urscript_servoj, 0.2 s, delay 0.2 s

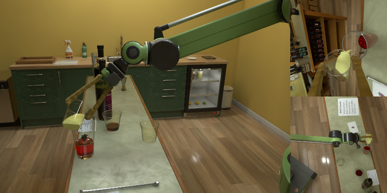R joints -39 26 110 15 44 65, 753 620 208, 43 59 -68, -37 -57 -73, 69. Torso joints 341. Camera 160 1094 515, 53 -78 -34, -82 -57 1
servoj([-0.6721, 0.4552, 1.9142, 0.2685, 0.7730, 1.1420])
rq_move(71)
set_torso([0.341])

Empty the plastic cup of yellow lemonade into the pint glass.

servoj([-0.6289, 0.4578, 1.9396, 0.4696, 0.7774, 1.0766])
rq_move(76)
